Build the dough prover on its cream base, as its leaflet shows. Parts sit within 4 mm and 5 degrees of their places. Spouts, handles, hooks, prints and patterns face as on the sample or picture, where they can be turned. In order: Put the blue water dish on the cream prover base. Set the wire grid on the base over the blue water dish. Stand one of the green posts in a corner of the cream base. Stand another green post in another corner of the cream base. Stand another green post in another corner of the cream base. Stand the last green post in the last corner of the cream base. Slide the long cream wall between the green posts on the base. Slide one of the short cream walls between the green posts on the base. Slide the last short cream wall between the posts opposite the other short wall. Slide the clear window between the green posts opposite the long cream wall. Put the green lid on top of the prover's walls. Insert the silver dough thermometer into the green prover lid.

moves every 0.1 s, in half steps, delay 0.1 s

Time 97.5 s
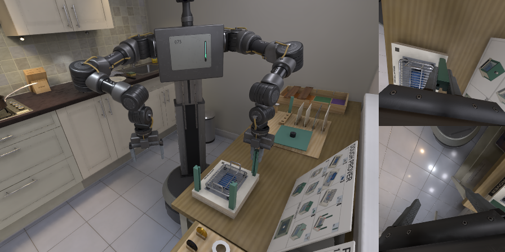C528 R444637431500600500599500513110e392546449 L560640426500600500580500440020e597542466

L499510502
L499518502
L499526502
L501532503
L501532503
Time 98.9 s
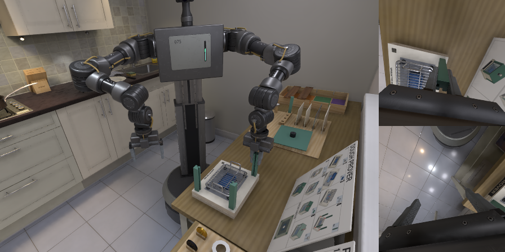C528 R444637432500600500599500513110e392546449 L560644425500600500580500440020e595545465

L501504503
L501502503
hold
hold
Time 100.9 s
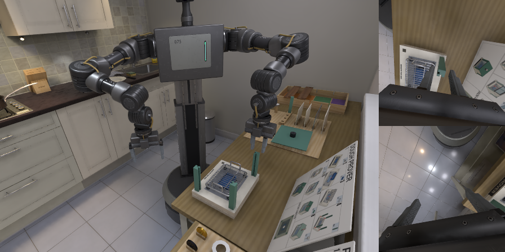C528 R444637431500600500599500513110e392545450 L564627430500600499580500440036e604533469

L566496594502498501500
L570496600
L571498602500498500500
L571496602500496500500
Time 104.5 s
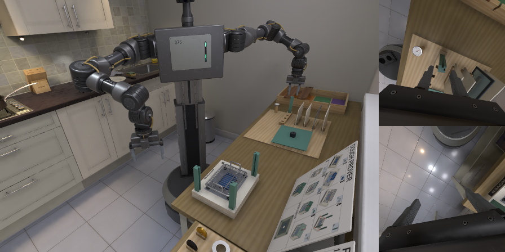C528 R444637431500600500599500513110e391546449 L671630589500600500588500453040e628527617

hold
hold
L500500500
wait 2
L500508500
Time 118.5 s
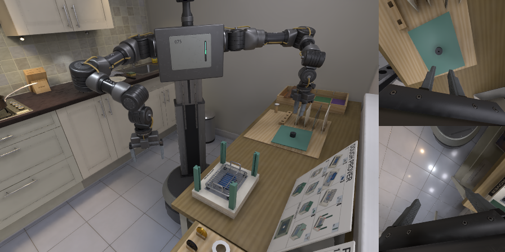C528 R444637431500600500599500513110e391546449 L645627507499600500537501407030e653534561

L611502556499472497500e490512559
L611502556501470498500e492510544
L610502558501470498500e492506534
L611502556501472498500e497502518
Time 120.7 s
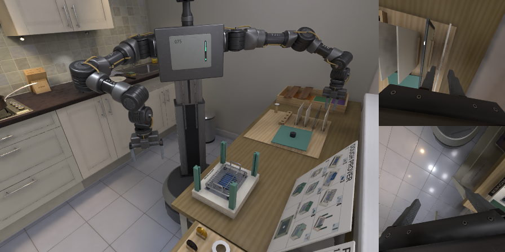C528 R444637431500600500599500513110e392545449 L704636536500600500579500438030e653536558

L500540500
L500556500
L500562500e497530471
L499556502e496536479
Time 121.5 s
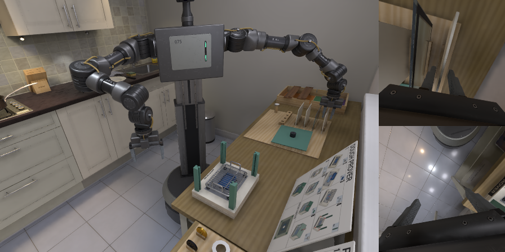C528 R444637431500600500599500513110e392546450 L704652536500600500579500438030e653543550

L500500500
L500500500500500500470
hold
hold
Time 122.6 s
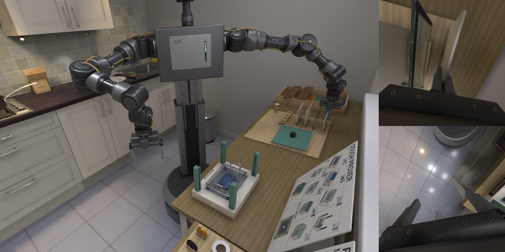C528 R444637431500600500599500513110e392546450 L704652536500600500579500438003e653543551

L496452494
L486442487500498500500
L466452468
L448472449500496500500
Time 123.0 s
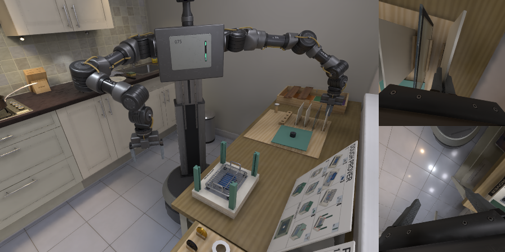C528 R444637431500600500599500513110e392546449 L702644534501600500579499439003e653537557

L434490435499496502500
L433496434499494502500
L447498447
L463498465500496500500
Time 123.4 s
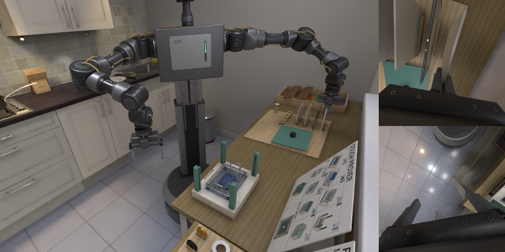C528 R444637431500600500599500513110e392546450 L690641523500600499581500441003e653536558

L483500484
hold
hold
hold
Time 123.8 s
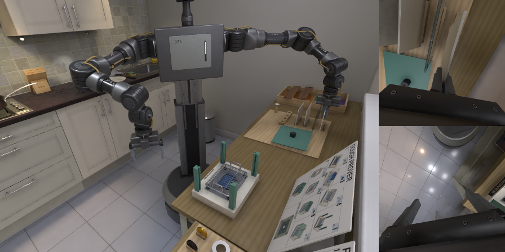C528 R444637431500600500599500513110e392546449 L687641520500600499582500442003e653536558

hold
R500496500 L497494501
R500482500e500482500 L497480501e500482500
R500464500e500464500 L500462500e501464498
R500448500e500450500 L500448500e501450498
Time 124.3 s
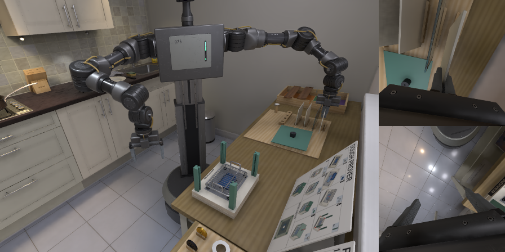C528 R444635431500600500599500513110e392542449 L687639520500600500582500442003e653532558

R497448501e500450500 L499446502e500450500
R497452501e500452500 L499450502e501452498
R500466500e500464500 L500466500e500464496
hold
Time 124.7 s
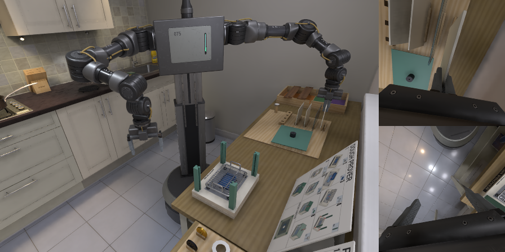C528 R444625431500600500599500513110e391533450 L687629520500600500582500442003e653523558

R500498500
L500498500
hold
hold
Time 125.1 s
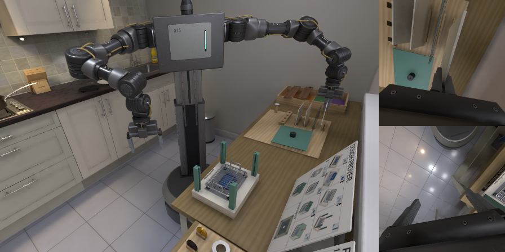C528 R444625431500600500599500513110e391533450 L687629520500600500582500442003e653523558

hold
B500500494
B500500479
L499498497 B500500460
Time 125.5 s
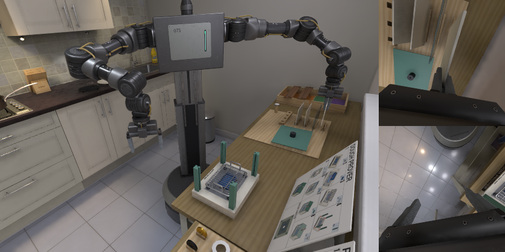C528 R443624432500600500599500512110e389533452 L687629518500600499581499442003e653523555

R496500500 L496498494 B500500445
R494502499 L494496493 B500500436
B500500433
R497500501 B500500437
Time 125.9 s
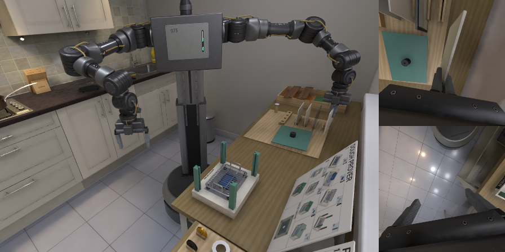C528 R422625441500600500600500496110e372533471 L677629487500600499571500429003e650523527

B500500446
B500500462
L503500503 B500500480
R504500500 L503500503
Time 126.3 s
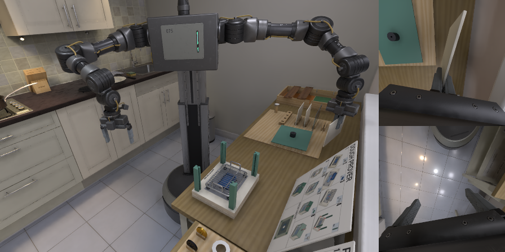C528 R406624452500600500598500482110e362533486 L664628462500600500560500420003e644523508

R505498498 L504500506
L503500503
hold
R497502501
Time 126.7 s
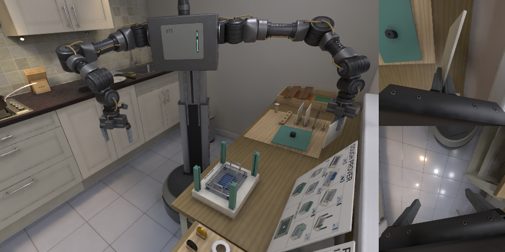C528 R407624452500600500598500482110e362533486 L665629462500600499560500420003e645523509

hold
hold
hold
L489498495
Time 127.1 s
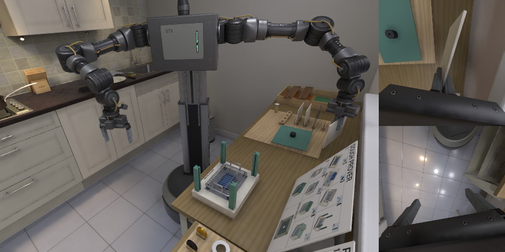C528 R406625452500600500598500482110e362533486 L665628462500600499560499420003e645523509

L475494487500498500500
L448486473500496500500
L424482463500496500500
L405478453500494500500
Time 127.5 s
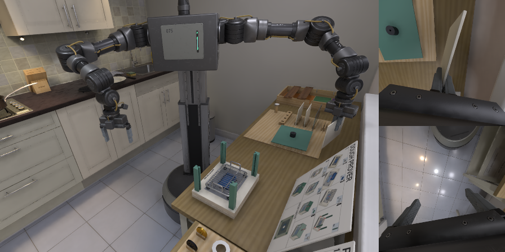C528 R407624452500600500598500482110e362533486 L659627459500600499561499421003e645523508

L394476448500494500500
L389474444500492500500
L387476443502494501500
L387476445501492503500
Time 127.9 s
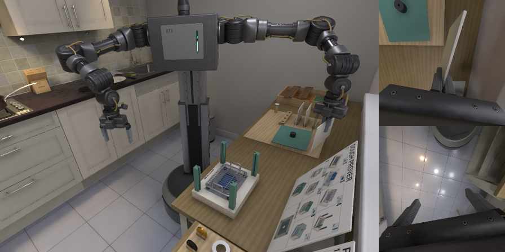C528 R407624452500600500598500482110e362533486 L638623449501600499565499424003e642523501

L388476446499492502500
L387474445500492500500
L388474446500494500500e465496424
L387474443502494501500
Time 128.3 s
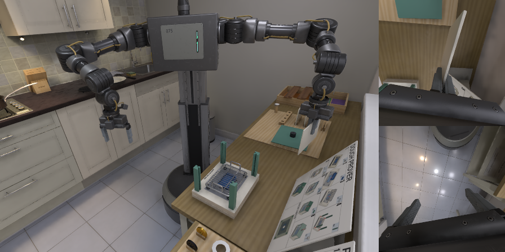C528 R407624452500600500598500482110e362533486 L616618439500600500569499427003e637524488

L389476444500494500500
L387476443500494500500
L388476446500494500500e440490417
L388476446501492503500e432478414
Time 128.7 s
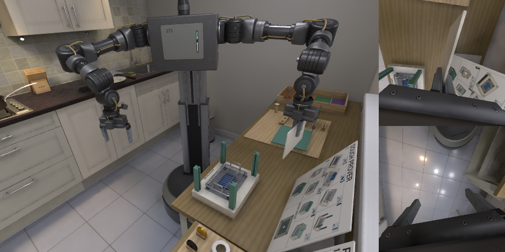C528 R406625452500600500598500482110e362533486 L595614428500600500571499430003e626523472

Re500502500 L388474446499492502500e423466415
L387474445500492500500e416460416
L388474446500494500500e407462423
L388476446500494500500e406472429
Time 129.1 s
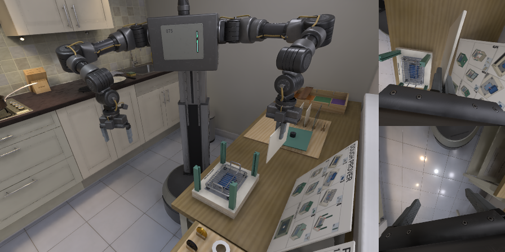C528 R406624452500600500598500482110e362533486 L573609418500600500575500434003e610516456

L391476445500494500500e403476437
L397476447500494500500e398472443
L407484453500494500500
L430504466
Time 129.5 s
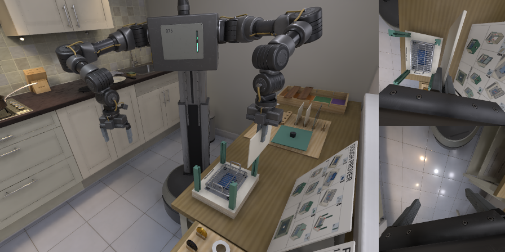C528 R406625452500600500598500482110e362533486 L552605408500600501578500437003e591511445

L451524477499496502500
L476536490
L493532495
L502520501
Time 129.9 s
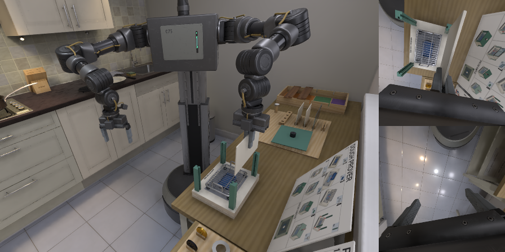C528 R406625452500600500598500482110e362533486 L544609404500600500579500439003e584516442

L502508501
hold
hold
hold
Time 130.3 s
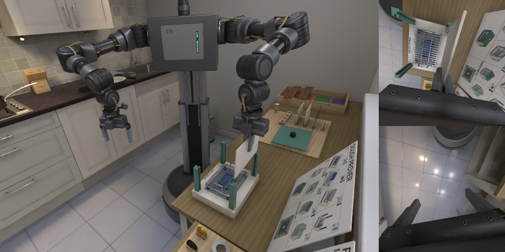C528 R406625452500600500598500482110e362533486 L544611404500600500579500439003e584516442

hold
hold
hold
hold
L499506502501500498500
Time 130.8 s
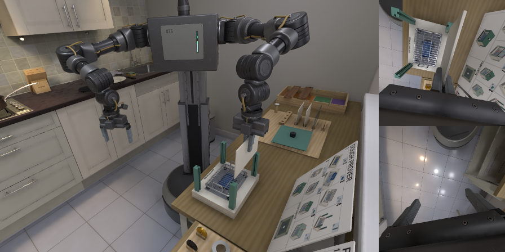C528 R406625452500600500598500482110e362533486 L544611404500600500579500439003e584516442

L501512503
L501520503
L500520500498500499500
L500518500
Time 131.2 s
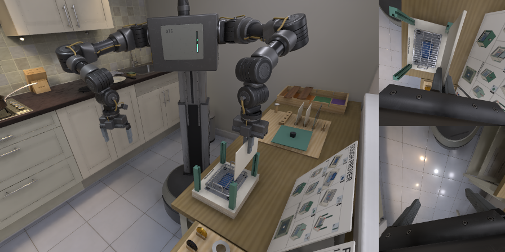C528 R406625452500600500598500482110e362533486 L544614404500600500579500439003e583518442

L500516500
hold
hold
hold
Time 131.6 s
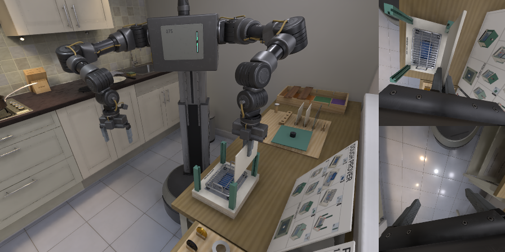C528 R406625452500600500598500482110e362533486 L544617404501600500579499439003e583520442

L500508500
L500520500
L500540500
L500558500
L501574503e482542497
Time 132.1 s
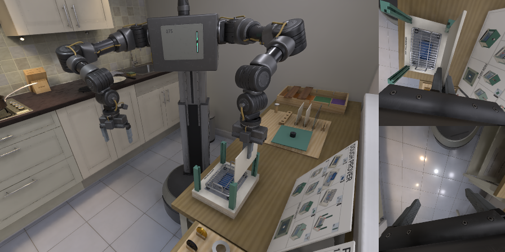C528 R406624452500600500598500482110e362533486 L544622404501600500579500439003e581524442

L499580502
L500578500
L500572500
L500554500
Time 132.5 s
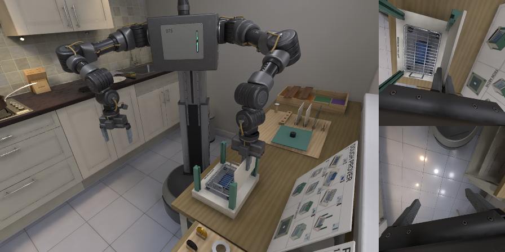C528 R406625452500600500598500482110e362533486 L544637404501600500579500439003e577534442

L499540502
L499528502
L502520501
L500512500
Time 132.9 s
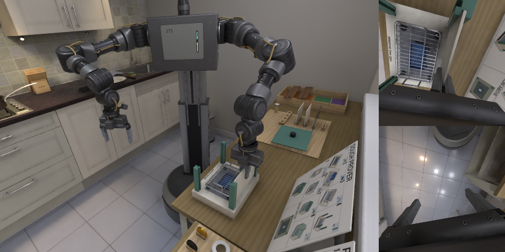C528 R406625452500600500598500482110e362533486 L544645404501600500579499439003e575539442

L500504500
hold
hold
L502502501503500499519
hold
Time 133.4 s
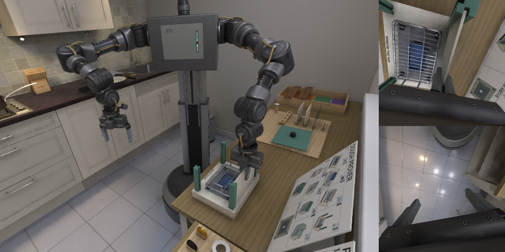C528 R406624452500600500598500482110e362533486 L544645404500600499579499439003e575539442

hold
hold
hold
L499498502
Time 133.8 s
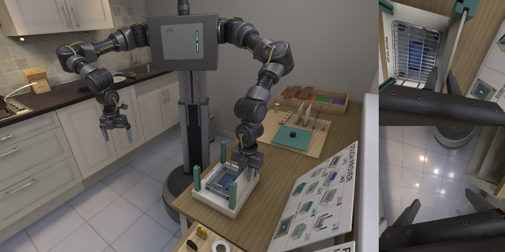C528 R406625452500600500598500482110e362533486 L544646404501600500579500439022e574539442

hold
hold
hold
L500488500
